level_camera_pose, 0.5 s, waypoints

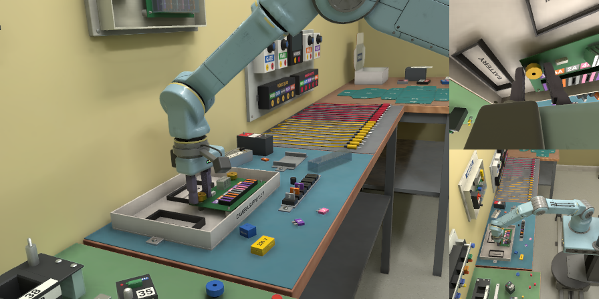R -76 308 767, 0 100 0, 61 0 79, 29. Base. Camera 342, -2 27 96, 100 6 0
R481577442500600500561500579029 B500500500

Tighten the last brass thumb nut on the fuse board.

R485577442500600500459500591029
